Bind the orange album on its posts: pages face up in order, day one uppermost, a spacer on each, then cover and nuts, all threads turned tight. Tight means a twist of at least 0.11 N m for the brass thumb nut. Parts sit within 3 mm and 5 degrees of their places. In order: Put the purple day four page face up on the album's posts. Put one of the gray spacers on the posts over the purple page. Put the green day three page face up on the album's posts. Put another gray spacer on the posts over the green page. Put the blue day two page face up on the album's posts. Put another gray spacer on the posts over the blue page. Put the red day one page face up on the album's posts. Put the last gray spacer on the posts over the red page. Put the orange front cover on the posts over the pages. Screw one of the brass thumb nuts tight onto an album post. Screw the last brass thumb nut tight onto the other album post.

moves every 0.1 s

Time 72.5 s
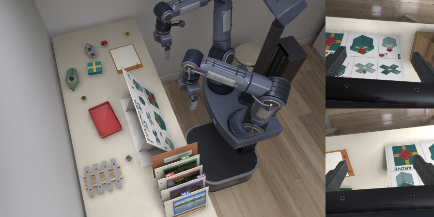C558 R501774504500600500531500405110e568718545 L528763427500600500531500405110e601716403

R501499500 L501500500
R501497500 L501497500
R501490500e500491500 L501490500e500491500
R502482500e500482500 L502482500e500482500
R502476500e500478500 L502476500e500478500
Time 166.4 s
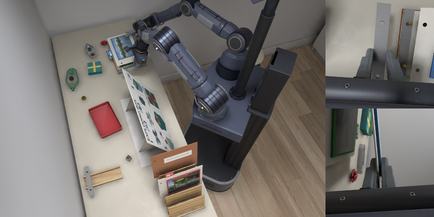C558 R442828580422506437509402480005e538772585 L461830523472595489461500592021e505726474

R502498494
R503498489
R504499486501500500500
R504499488
R503499492
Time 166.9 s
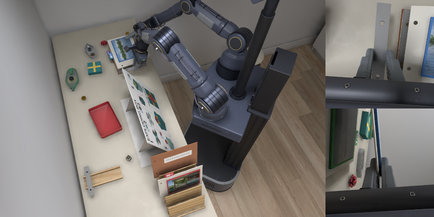C558 R444827575422507437508403479005e538768584 L461830523472595489461500592021e505726474

hold
R501500498
R501503499
R501505499
R501507499501500501500
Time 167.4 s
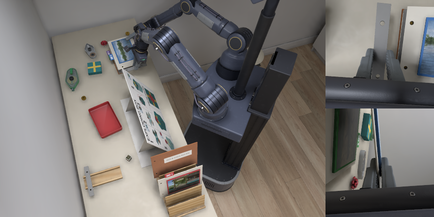C558 R444829574422507437508403479005e538769584 L461830523472595489461500592021e505726474

R501507498502500502500
R501505498503500502500
R502503498503500501500
hold
hold
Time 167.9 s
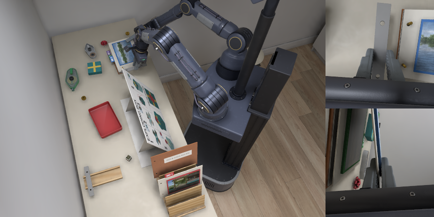C558 R444832574422508438511404475005e537770584 L461830523472595489461500592021e505726474

hold
hold
hold
R500499498
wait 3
R501499498500500500540
R501499498500500500540
R501499498500500500540
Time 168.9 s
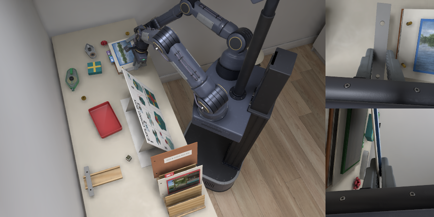C558 R444832573422508438510404475005e537770584 L461830523472595489461500592021e505726474

R501498499500500500540
R501498499500500500540
R501499499500500500540
R501499499500500501531
hold
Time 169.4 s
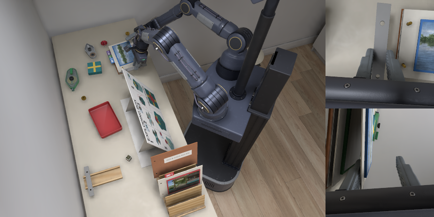C558 R444832573422507438511404475061e537770584 L461830523472595489461500592021e505726474

hold
hold
R500499501
R499499503
R497499507
R495499512
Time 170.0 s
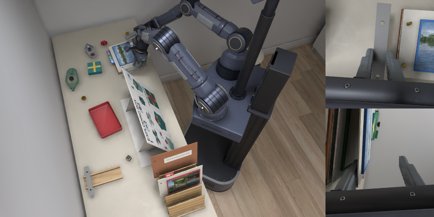C558 R443832575422507438511404475063e537772584 L461830523472595489461500592021e505726474

R494497516
R493494518
R494488517
R495482513
R497482507
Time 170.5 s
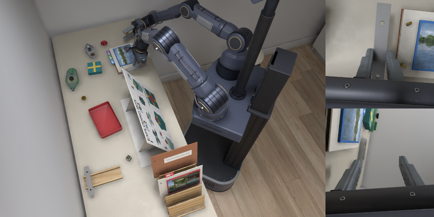C558 R440828584422507437511404475063e538776585 L461830524472595489461500592021e505726474

R499484503
R500489501
hold
hold
hold
L499501502500500501500
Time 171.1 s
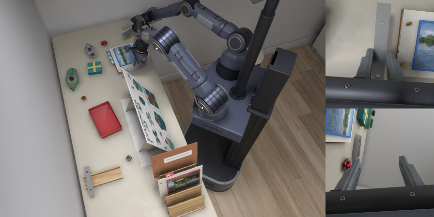C558 R439823586422507438511404475063e538774585 L461830523472595489461500592021e505726474

L496503506
L492505512
L490508517499500501500
L488509519
L488508518500500501500
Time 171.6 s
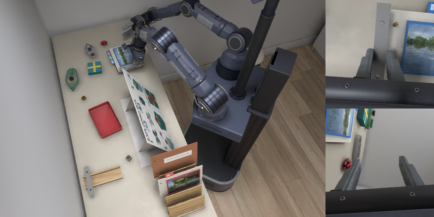C558 R439823586422507438511404475063e538774585 L456834531471595487461501592021e503734481

L491506513
L495504509
L498502503500500501500
L500502500
L500504499
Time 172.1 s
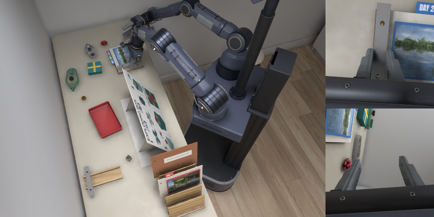C558 R439823586422507438511404475063e538774585 L453837536470595487461500592021e502739484

L500506499
L501508499
L501508499
L501506498
L500504498
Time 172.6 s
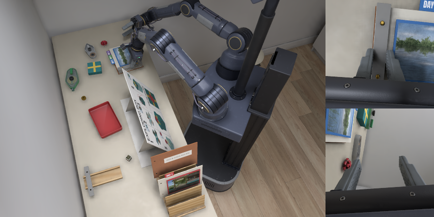C558 R439823586422507438511404475063e538774585 L453841536470595487461500592021e501741486

hold
hold
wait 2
L501499499
L501499498
hold
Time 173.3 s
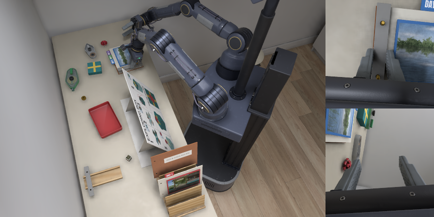C558 R439823586422507438511404475063e538774585 L453841535470595487461500592021e501741486

L500499498
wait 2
L501501498
L501503498
L501504498
L500504499
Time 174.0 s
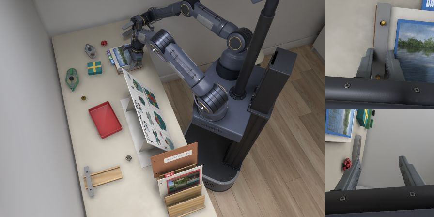C558 R439823586422507438511404475063e538774585 L453843535470595487461500592021e501742486

hold
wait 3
R501499499500500500467 L501500499500500500510
L501500499500500500505
hold
hold
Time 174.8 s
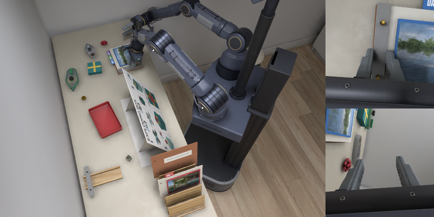C558 R439823586422507438511404475047e538774585 L453843535471595487461500592026e500742486

hold
hold
L500498499
L500495499
L501490498
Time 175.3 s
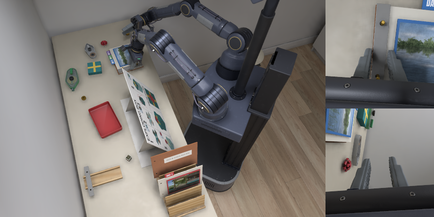C558 R439823586422507438511404475030e538774585 L453843535470595487461501592026e501742486

L503482495501499500500
L505475491503496499500
L509471482506492498500
L513470473508488496500
L518470463510484494500
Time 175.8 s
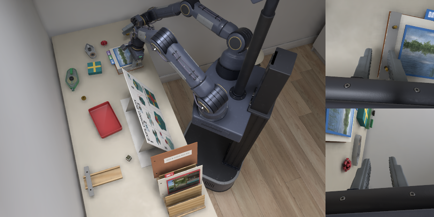C558 R439823586422507438511404475030e538774585 L457830528474596492451494587026e503729475

L522472457512481493500
L524472453514479493500
L524472453514478493500
L523472453514478493500
L522473456513479493500
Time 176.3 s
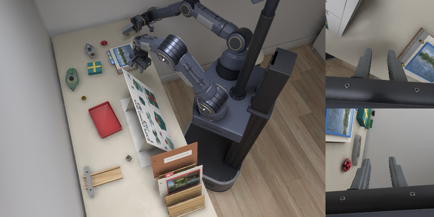C558 R439823585422507438511404475030e538774585 L469814504486599510420483558026e512711444

L522473455513480493500
L523472455514479493500
L522472455513479492500
L521472454512479492500
L520474453510478493500
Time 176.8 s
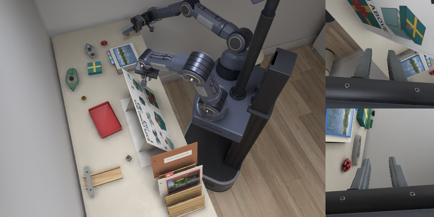C558 R439823585422507438511404475030e538774585 L481799479491595530403485518026e536702417

L519477451507476492500
L517479448504474491500
L516481446500473490500
L516482444498472489500
L516484444497472489500
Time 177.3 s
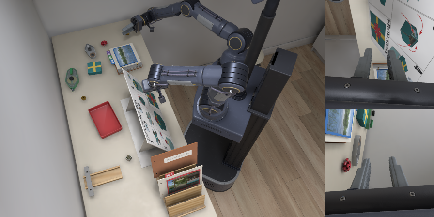C558 R439823585422507438511404475030e538774585 L490788451490594532405501468026e564702408

L516483443497471489500
L515483444497472490500
L516483442497471489500
L516483443497472489500
L516483443497471489500
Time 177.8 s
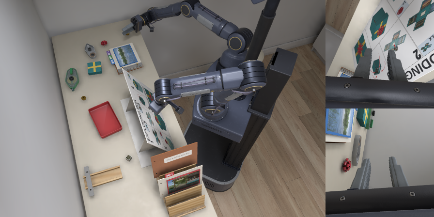C558 R439823585422507438511404475030e538775585 L499779420494597524437515424026e579703411

L516484444497472489500
L517483443497472489500
L517484443496472489500
L518489443494472491500
L518496444490473493500
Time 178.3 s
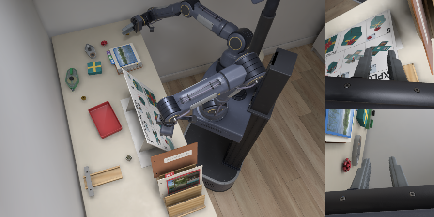C558 R439823585422507438511404475030e538775585 L508771390502599517488517402026e576701417

L520506445485475496500
L521516447480478499500
L520521453478482501500
L518521459479485502500
L513515471484490502500
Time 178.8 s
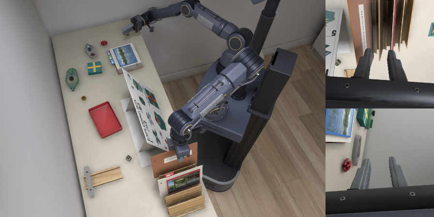C558 R439823585422507438511404475030e538774585 L519779364502599485528485405026e575700422

L508509481489494501500
L504504490494497500500
hold
hold
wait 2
L501500500
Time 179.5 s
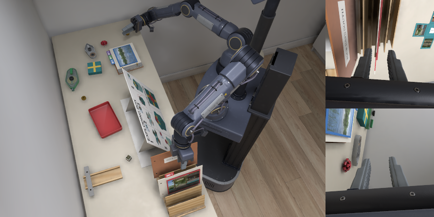C558 R439823585422507438511404475030e538775585 L521782359503597475533475409026e575699423

R501499500 L501501500
hold
L501500500
R501499500
hold
L501500500500500500492
L501502499
L501506498
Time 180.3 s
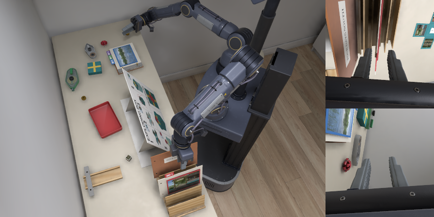C558 R439823586422507438511404475030e538775585 L521783359503597475533475409026e574699423

L501512497
L501518495
L501523493
L502526493
L502528493
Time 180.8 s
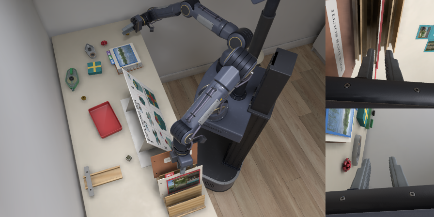C558 R439823585422507438511404475030e538775585 L521793357503597475533475409018e567699420

R501499500 L502526493
L502520494
L501514495
L501509498
L501505499
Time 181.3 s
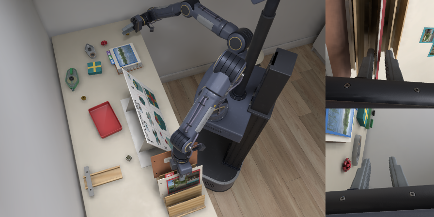C558 R439823586422507438511404475030e538775585 L521804354503597475533475409018e559699417

hold
hold
hold
L501499500500500500482
hold
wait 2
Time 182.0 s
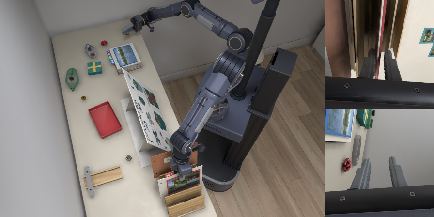C558 R439823586422507438511404475030e538775585 L521804354503597475533475409007e558699416

hold
hold
R502497498501500501500 L501498500
R504493494502499504500 L501496500
R508485487503498509500 L499489501
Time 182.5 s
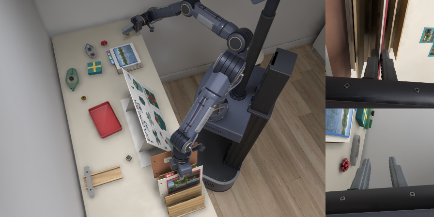C558 R440822584422506437514404474030e538773585 L521803354503597475533475409005e559699417

R513476479504497515500e503479499 L497480503
R518467471505495521500 L494471504
R521462465507494525500 L490463505
R523459462508494527500 L488457506500500501500
R525458460508494528500 L486453507499500502500
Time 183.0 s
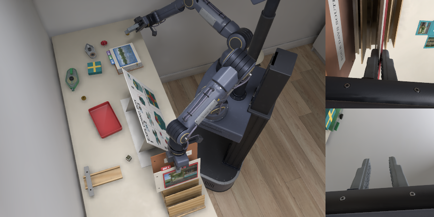C558 R449805568430484431551421467030e541760585 L516787356502597475533475409005e568699420

R525459460508493528500 L485452509497500506500
R525459460509493528500e502480493 L485451512494499511500
R525460462508494527500e501480491 L486451514491499516500
R526460462508494528500 L485448516488499520500
R526461461508493528500 L485448519487499523500
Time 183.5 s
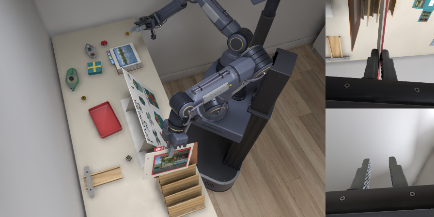C558 R462783547453464420586464465030e544748582 L507759363481590461541471413005e586702426

R526461461508493528500 L484448521487499524500
R526462462508494528500 L485453525492498522500
R526463462508494527500 L486462531500498518500
R526462461509493527500 L485473539510498513500
R525464463508494527500e505476483 L486485547521499507500
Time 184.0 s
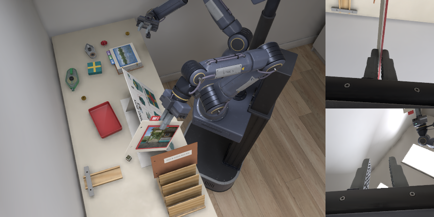C558 R476762526484461410595518475030e547736576 L499736380453575454554483417005e598707434

R523468466507495525500 L486492554528499504500
R519474471506495520500 L487495557532499502500
R514481480504496514500 L487498558533499500500
R509488488503498509500 L488501560533498497500
R504495495 L490505559532496494500
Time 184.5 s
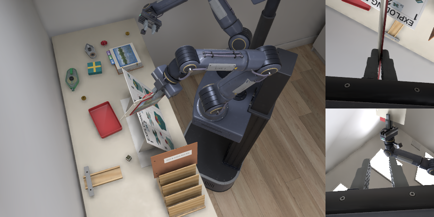C558 R485749512503467406585550485030e550727569 L491734411451587500557531424005e593704428

R502498499500500501500 L492509559531495491500
L492511560531495488500
L492511560531495487500
L493511559531495487500
L493510560531495487500
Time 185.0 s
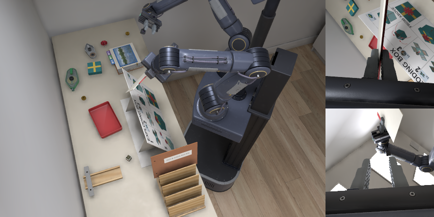C558 R485749512503467406585551485030e550727569 L485739444467583545573553456005e582701423

L493508555529495488500
L493507548525495489500
L495505536519497492500
L497503523513498495500
L499501512508499497500
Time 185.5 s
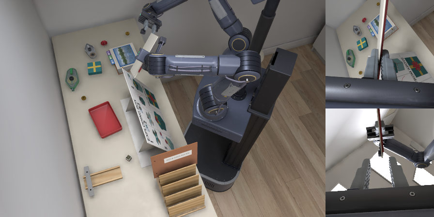C558 R485749512503467406585551485030e550727569 L482743467476563573584551484005e574700418

hold
hold
hold
R501498498
R501497494500499500500
R501495487
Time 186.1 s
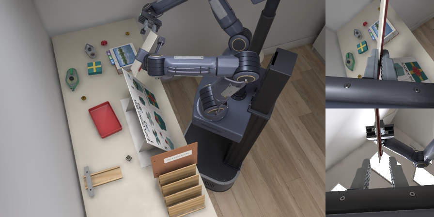C558 R485748511504467406585551486030e550727569 L482743468476561575585551485005e573700418

R501493481501499499500
R502490475
R503489472
R503491476
R502493481
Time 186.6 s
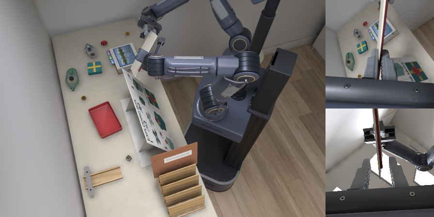C558 R486744498505468405585550487030e550724565 L482743468476561575585551485005e573700418

R502496488
R502497493
hold
hold
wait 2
R501499500500500500470
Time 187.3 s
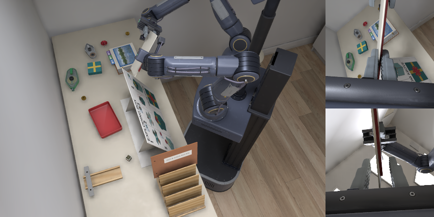C558 R486743494504468405585550487030e550723563 L481743468476561575585551485005e573700418

hold
hold
hold
hold
hold
